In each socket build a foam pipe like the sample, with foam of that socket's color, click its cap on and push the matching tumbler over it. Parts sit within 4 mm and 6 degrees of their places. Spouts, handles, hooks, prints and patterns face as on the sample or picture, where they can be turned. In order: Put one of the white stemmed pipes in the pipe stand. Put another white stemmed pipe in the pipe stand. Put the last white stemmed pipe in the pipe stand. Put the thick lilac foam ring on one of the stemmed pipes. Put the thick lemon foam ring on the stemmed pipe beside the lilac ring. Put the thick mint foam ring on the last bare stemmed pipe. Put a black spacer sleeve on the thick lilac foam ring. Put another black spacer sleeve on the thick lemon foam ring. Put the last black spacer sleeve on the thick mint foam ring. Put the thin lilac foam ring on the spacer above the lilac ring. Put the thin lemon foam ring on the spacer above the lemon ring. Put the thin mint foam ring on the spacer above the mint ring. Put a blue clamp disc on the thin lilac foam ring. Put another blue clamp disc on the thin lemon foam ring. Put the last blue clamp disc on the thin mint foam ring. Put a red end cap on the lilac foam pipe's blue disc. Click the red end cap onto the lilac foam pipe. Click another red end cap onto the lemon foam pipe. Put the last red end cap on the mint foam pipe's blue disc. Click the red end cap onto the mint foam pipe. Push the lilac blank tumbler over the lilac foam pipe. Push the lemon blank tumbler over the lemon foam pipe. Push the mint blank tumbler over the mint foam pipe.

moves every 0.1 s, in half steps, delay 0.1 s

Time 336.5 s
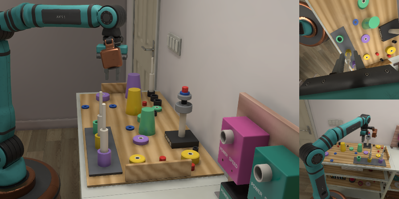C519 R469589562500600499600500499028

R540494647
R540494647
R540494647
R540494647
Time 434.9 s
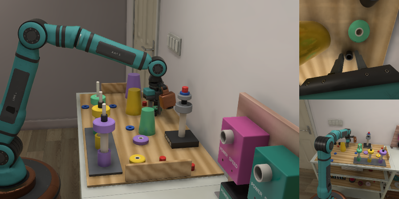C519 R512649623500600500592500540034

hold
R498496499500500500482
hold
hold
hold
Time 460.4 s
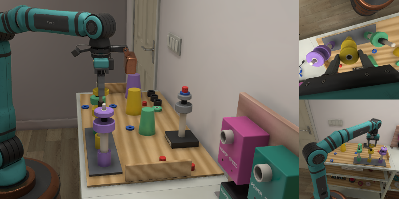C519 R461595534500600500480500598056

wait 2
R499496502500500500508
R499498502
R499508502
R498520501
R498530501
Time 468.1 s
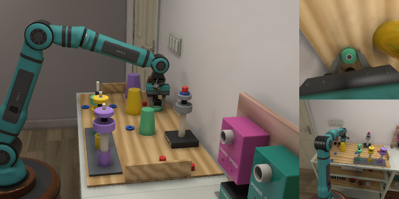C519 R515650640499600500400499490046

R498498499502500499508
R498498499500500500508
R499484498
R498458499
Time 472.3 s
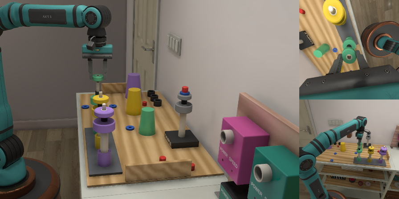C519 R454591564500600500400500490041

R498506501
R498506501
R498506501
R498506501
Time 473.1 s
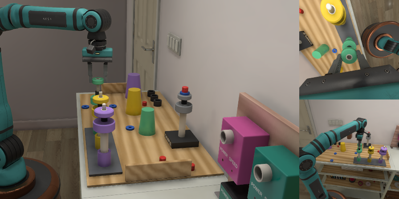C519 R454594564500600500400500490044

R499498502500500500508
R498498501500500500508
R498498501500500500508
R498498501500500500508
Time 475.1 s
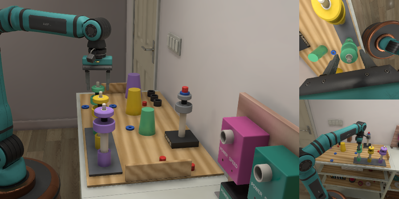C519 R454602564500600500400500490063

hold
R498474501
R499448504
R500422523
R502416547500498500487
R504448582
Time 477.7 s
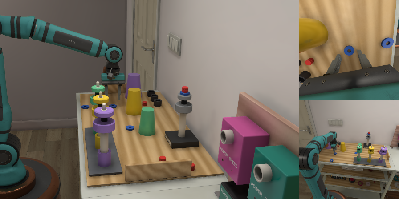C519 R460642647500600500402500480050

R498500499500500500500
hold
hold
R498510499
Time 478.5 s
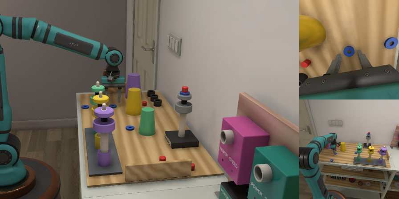C519 R460645647500600500402500480050

R498522499
hold
hold
hold
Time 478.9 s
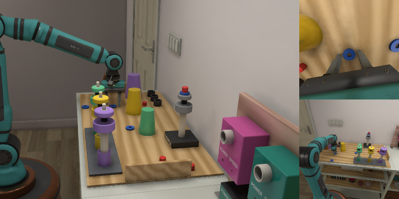C519 R460650647500600500402500480050

R498498501500500500481
hold
hold
hold
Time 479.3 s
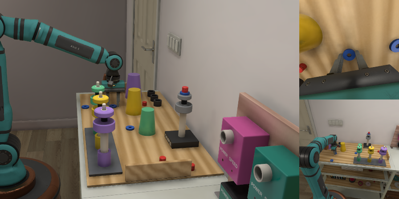C519 R460650647500600500402500480037

hold
R498498499500500500492
hold
hold
hold
hold
R497498497
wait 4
R498472499
R498442494
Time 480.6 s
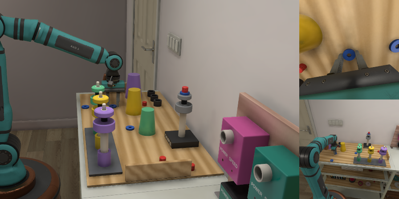C519 R460650647500600500402500480036

R498402486
R499378473
R500368454
R502368437
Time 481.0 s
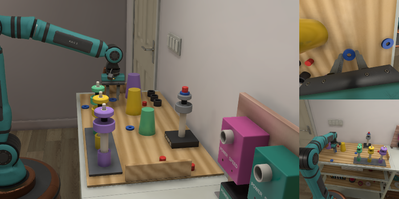C519 R460639646500600500402500480036

R503376418
R503386404
R503396391
R505406381
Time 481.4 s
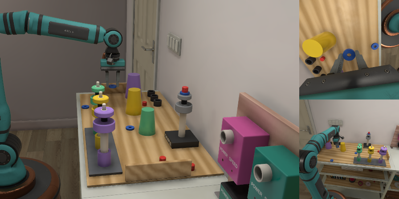C519 R460618634500600500402500480036

R505416374
R506426370
R505434366
R506440364
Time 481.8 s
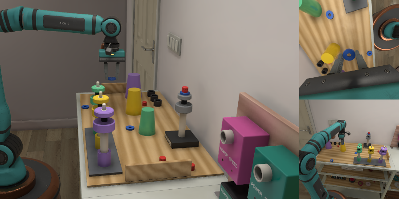C519 R461604615500600501402500480036

R507444359
R507450357
R506454355
R506458355
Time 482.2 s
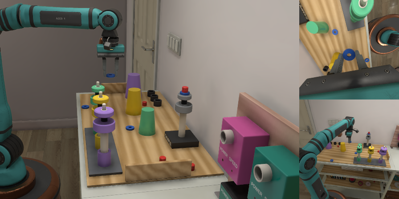C519 R463595593500600501402500480036

R508462355
R508464355
R507466353
R507468353
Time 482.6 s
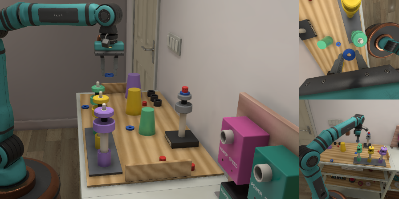C519 R464589573500600501402500480036

R507472351
R507474351
R507478351
R507482351
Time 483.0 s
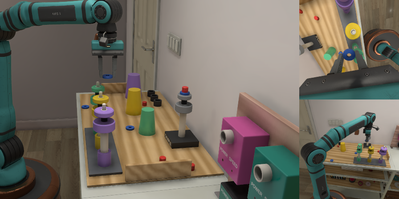C519 R465584549500600501402500480036

R507488351
R507496353
R509514357
R508534369
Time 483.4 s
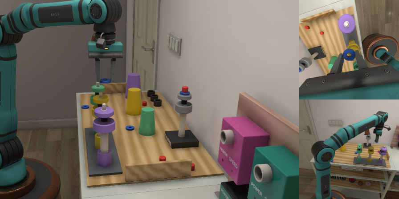C519 R467581522500600501402500480036

R505550403
R501554444
R500538477
R499520496
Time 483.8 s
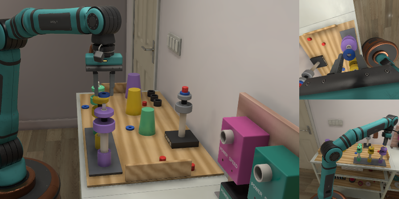C519 R468587505500600501402500480036

hold
R499500502
hold
hold
hold
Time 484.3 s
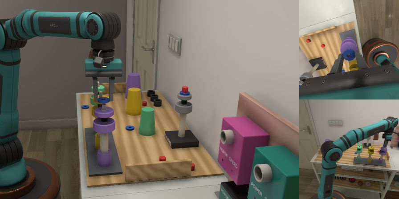C519 R468591503500600500402500480036

hold
R500496506
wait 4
R499504504
R499510504
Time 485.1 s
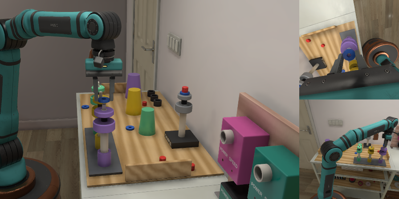C519 R468591504500600500402500480036

R499516504
R499518502
R499522502
R498524501
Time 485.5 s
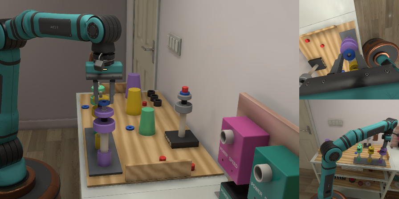C519 R468593504500600500402500480036

R499522502
R499516502
hold
R499502502500498500514
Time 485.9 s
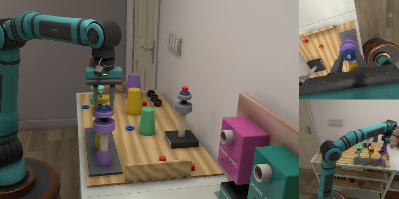C519 R468597504500600500402500480036

hold
hold
hold
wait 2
R497472505
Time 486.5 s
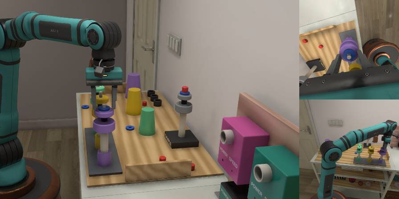C519 R468598504500600500402500479050

R498448509499498498500
R505424534499494498500
R511418563499490498500
R521438598500488500500
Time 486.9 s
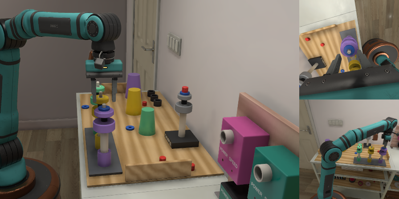C519 R468590506500600500402500478050

R524464620500486500500
R528492631500486500500
R527510636500486500500
R527522638500486500500
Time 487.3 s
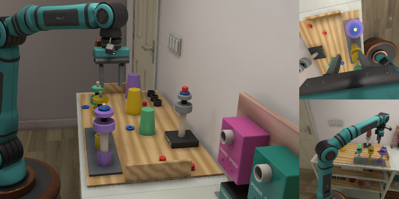C519 R473585524500600500404500471050

R527530636502486499500
R528538633502486499500
R525544630502486499500
R526554626502486499500
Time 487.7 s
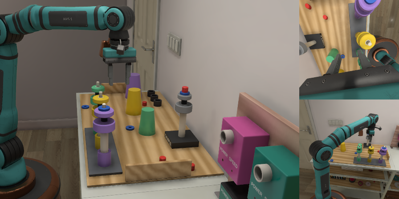C519 R477590546500600500407500463050

R523562622502486499500
R523574614502486499500
R521586608500486500500
R518598597500486500500
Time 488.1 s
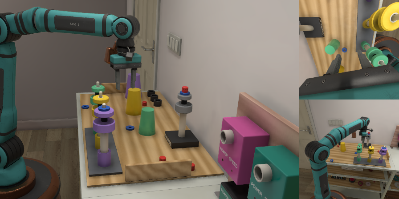C519 R481601565500600500410500456050

R517606585500484500500
R513614569502486499500
R509622556502486499500
R507626540502486499500
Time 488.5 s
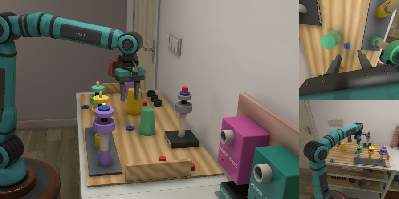C519 R484618578500600500414499449050

R504626528502486499500
R500606516502488499500
R498582509
R499546502499496498500
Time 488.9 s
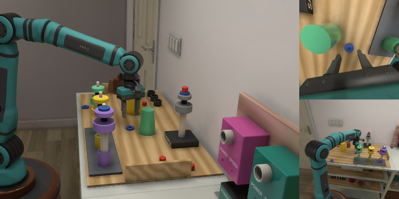C519 R485638583499600500418500443050

R498520501
hold
hold
hold
hold
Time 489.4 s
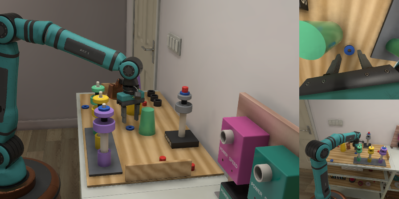C519 R485642583500600500419500442050

hold
R498498499
R497498497
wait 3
R498510501
R498524501
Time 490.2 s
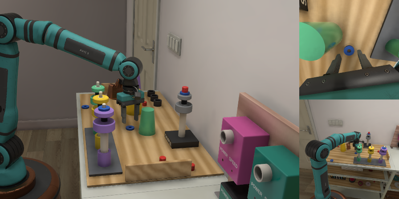C519 R485642583500600500419500442050

R498536501
R500538500
R500530500
R498522501
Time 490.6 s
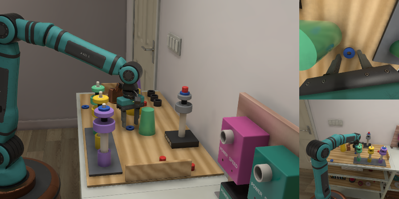C519 R485648583500600500419500442050

hold
hold
hold
R498498499500500500481
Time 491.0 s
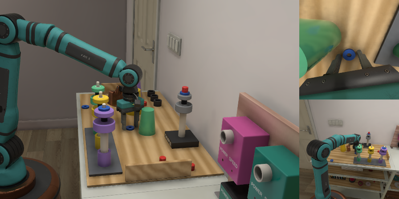C519 R485650583500600500419500442050

hold
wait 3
R500498500500500500492
hold
hold
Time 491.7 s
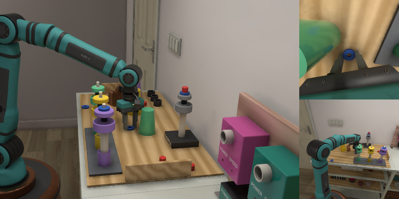C519 R485650583500600500419500442036

R498472499
R495442495500502500500
R489402484500504500500
R481378470500508500500
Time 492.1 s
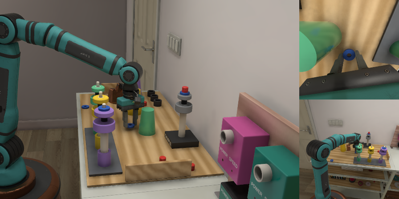C519 R485646582500600500418500442036

R475366453500508500500
R469366440500510500500
R465370431500510500500
R460374424500510500500
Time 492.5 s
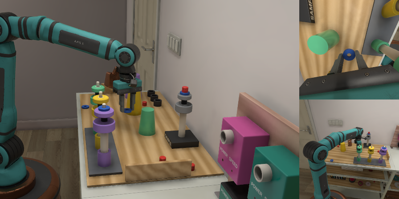C519 R481625575500600500416500446036

R457378418500510500500
R456382415500510500500
R454386409498510501500
R452388407498510501500
